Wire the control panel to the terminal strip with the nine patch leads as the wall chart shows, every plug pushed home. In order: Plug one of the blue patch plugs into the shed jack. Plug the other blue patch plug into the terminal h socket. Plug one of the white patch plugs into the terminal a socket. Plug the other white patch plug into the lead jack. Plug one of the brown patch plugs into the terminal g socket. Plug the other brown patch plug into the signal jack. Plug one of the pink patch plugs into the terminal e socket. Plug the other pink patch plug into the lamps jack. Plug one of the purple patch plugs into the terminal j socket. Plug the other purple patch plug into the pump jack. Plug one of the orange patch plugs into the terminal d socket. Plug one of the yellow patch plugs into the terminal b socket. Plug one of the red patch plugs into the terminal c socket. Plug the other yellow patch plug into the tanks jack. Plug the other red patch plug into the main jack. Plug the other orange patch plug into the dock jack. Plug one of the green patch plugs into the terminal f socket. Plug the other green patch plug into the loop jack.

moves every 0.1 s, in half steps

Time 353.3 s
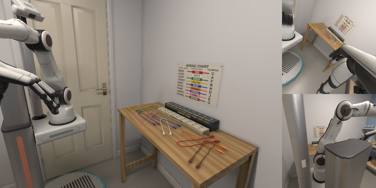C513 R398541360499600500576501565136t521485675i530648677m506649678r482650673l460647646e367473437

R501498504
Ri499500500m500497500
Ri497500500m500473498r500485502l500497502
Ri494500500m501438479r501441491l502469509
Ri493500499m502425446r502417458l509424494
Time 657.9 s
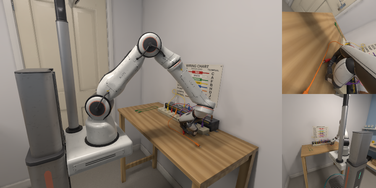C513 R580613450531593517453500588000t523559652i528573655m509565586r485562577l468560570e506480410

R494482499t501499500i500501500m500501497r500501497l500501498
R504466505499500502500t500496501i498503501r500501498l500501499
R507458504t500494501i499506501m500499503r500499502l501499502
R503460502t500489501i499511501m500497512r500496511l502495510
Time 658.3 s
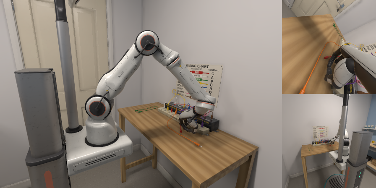C513 R580608451530594516453500588000t524555653i528576656m510565584r486562576l467561569e504478410

R502474501t500488501i498514501m499497518r501496515l502495513
Rt500492501i498510501m499499511r500498510l501497509
Rt500497501i498504500m499500509
Rm500500505r499500503l501500502
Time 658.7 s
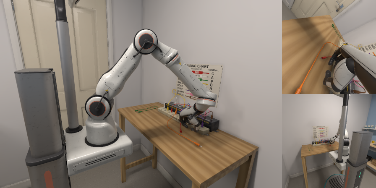C513 R581605451530594516452500588011t524543654i526590657m509562601r486558590l469556581e502477410

R497498501498498499500t500501500i499499500m500500504r500500503l501500502
R494496506491488504500r500500503l501500503
R492494514484478507500t500501500r500499502
R491494518479474508500
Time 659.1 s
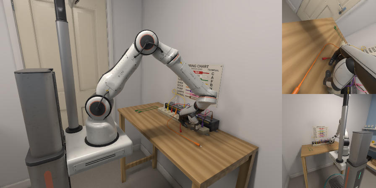C513 R580604452526596513445504583010t524544654i525589657m509562605r486557593l470556584e504478412

R491494518477474507500t501501500
R491494518479474508500
R490494517478474510500t500501500
R490496517478474510500
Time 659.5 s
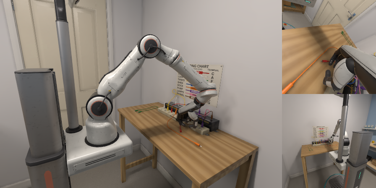C513 R578604455519598501429513570009t524545654i525589657m509562605r486557594l470556584e507481419

R490496517479474508500
R490498517479474508500
R491498515477474507500
R491500515477474507500
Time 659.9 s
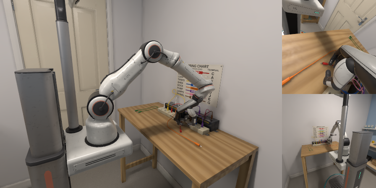C513 R576603458514598488416518551009t524545654i525589657m509562605r486557594l470556584e511487427

R491502515479474508500
R490504517479474508500
R490504517479474508500
R491504515477474507500t500501500
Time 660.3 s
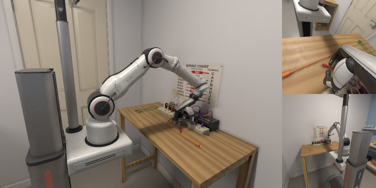C513 R574604461511596474407519530009t524545654i525589657m509562605r486557594l470556584e514494435

R491506515477474507500
R489508514479474508500
R489508514479474508500
R490508517477474507500
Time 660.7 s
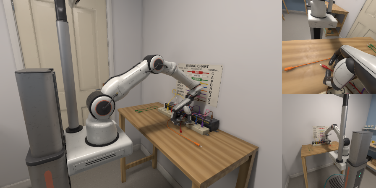C513 R573605464512591461402516508008t524546654i525589657m509562605r486557594l470556584e516502445

R491510515477474507500
R489512514476474509500
R490510513479476508500
R493506508488486504500i500499500
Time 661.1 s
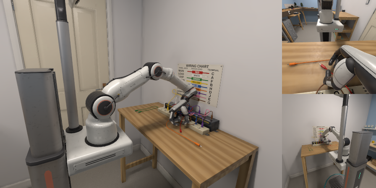C513 R571607467515585449401509487008t524546654i525589657m509562605r486557594l470556584e516512454

hold
hold
R498498496500500500500
R499500495i500498499
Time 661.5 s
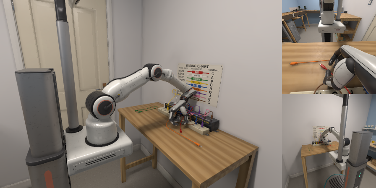C513 R571607467515584448402508485008t524546654i525589657m509562605r486557594l470556584e516513455

R496504479497512505500
R496512465494522510500
R496520460494526510500i500499500
R495522466494524510500
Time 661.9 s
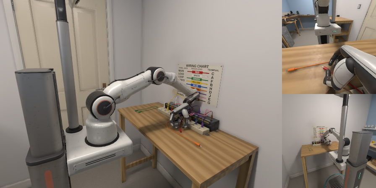C513 R569610461502582443400502500007t524546654i525588656m509562605r486557594l470556584e520518452

R496522476496514507500
R497522486
R496518495
R498512499
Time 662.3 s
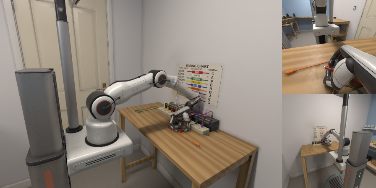C513 R568614459498582442400500504006t525547654i525587656m509562605r486557594l470556584e522522451

R498506499
Rt499501501i500498500
Rt499503501i500496501
hold
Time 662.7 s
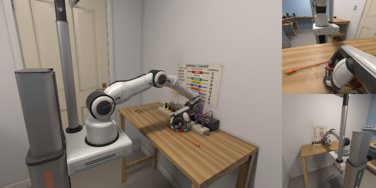C513 R569614459498582443400500503004t526548654i526585656m509562605r486557594l470556584e522522451

Rt499503500i500496500
Rt498503500i500495500
hold
Rt498503501i500496501
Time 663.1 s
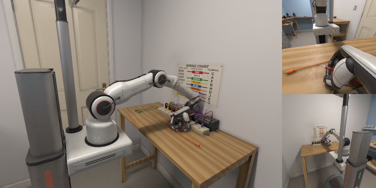C513 R569614459498582443400500503000t526550654i526581657m509562605r486557594l470556584e522522451

Rt499501500i500499500
Rt499504498i501495498m500500497r500501497l501500498
Rt500508497i502492496m500500495r500500496l501501496
Rr500500496
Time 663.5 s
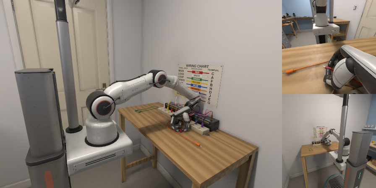C513 R569614459498582443400500503000t526551654i527579656m509562601r486557591l470556581e522522451

Rm500500495r500500496l501501496
Rt499507497m500500496r500500496l501501497
Rm500500496r500501496l500501497
Ri500493497m500500496r500501496l500501497
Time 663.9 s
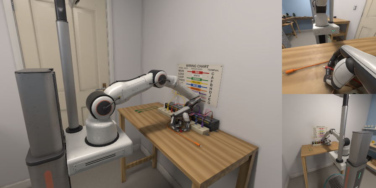C513 R569614459498582443400500503000t526552653i527579656m509562596r486558586l470558577e522522451

R497500498m500500496r500501496l500501497
R497484498500500500500t500507498m500500496r500501496l500501497
R496460502503500499500m500501496r500501497l500501497
R490434513511500497500
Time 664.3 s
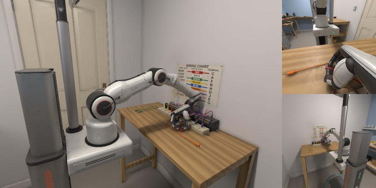C513 R568609459499583444400500503000t525552654i526579656m509563590r486559581l469559573e522519450

R479422527519500495500m500502498r499502498
R463422550528498496500t501508497i502492496l500500499
R451426571535496496500r499502499
R443432580542494497500
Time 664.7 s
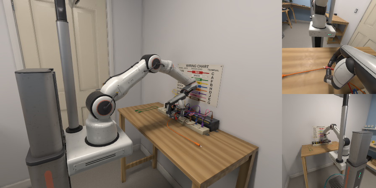C513 R560594473504593464400505501000t525552654i527579657m509564589r485560580l469559572e512500448

R440438585546494497500i501492496
R443446587551496496500
R445454591556498496500
R448460590559500496500
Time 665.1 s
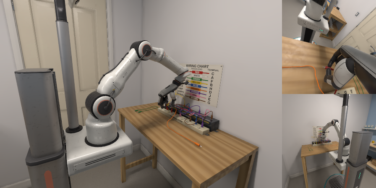C513 R549583494509600501400509500000t525552654i526579656m509564589r485561580l469559572e499483443

R452466592559502496500
R454470596560506494500
R456476597560510494500
R458480596560514494500
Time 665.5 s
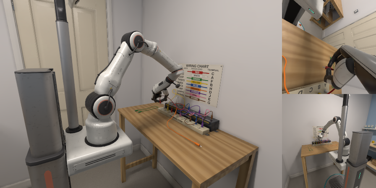C513 R539578518516590542401513510000t525552654i526579656m509564589r485561580l469559572e488474436

R459484599559520496500
R459484604555526494500
R457482607551530493500
R458474605545534492500
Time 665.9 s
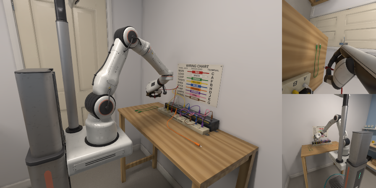C513 R531573543531568567406510533000t525552654i526578656m509564589r485561580l469559572e480469434

R467466594541538490500
R502456555534544490500
R542456516526550492500
R579480508516554496500
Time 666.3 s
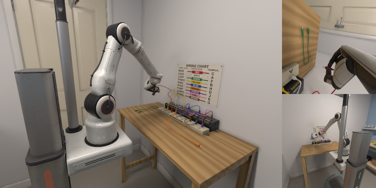C513 R536564554558551563424505565000t525552654i526578656m509564589r485561580l469559572e471465431

R601512519509554501500
R608530530505550503500
R607536532502546504500
R608540534501542505500
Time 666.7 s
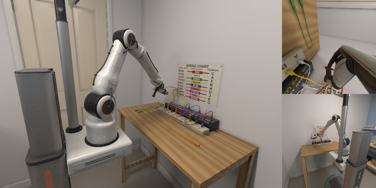C513 R561571560575553540452502588000t525552654i526578656m509564589r485561580l469559572e477470440

R602542533500534504500
R581542528501522503500
R559542522502514501500
R535538512
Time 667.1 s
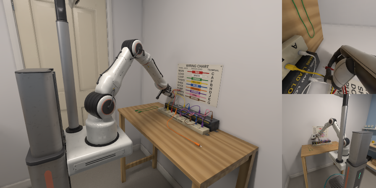C513 R577581566578556527467501594000t525552654i526578656m509564589r485561580l469559572e486481452

R516534505
R504520500
Rt501507497i501493497r500501499
Rt501505498i501495498
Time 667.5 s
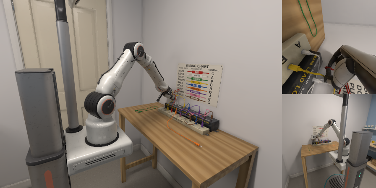C513 R578585566579555528467501594000t525552654i526579657m509564589r486561579l469559572e488484454

Rt500504498i500496498m500500501r500501500
Rt500504499m500499501r500499501l501500501
Ri501496498m500499502
R500498496r500499501l501499501
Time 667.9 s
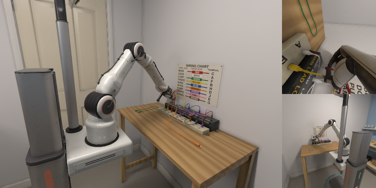C513 R578585566579555528466501594000t524552655i526579657m509563590r486560580l469559573e489484454

hold
R500496496
hold
hold
hold
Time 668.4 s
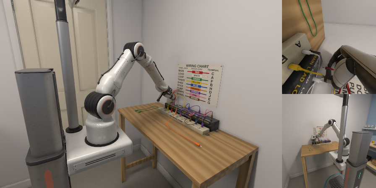C513 R579585566579555528466500594000t524552655i526579657m509563591r486560581l469558573e489484454

R500506500
R502514501502502501500
R500516500
R498512499
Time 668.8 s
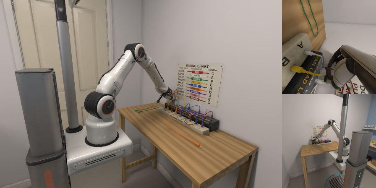C513 R579588567579555527467500595000t524552655i526579657m509563591r486560581l469558573e489485455

R498510499
R499508497
R499506497
R499504497
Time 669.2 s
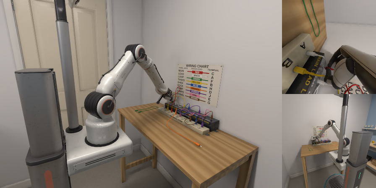C513 R579590567579555528467500595000t524552655i526579657m509563591r486560581l469558573e490486456

R499502497
R499500497
Rt501505498
Ri501494497m500500499l500501500
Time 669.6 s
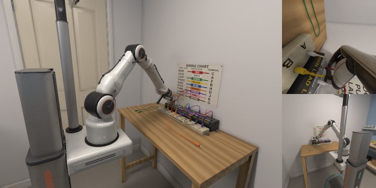C513 R579590567579555528467500594000t524552655i526579657m509563591r486560581l469558573e490486456

Rt502506497r500501499
R500500496502500501500t502510495i502491495
R500502493503500502500t502513494i502488493
R500506493505500503500t502514493i502486492m500501499
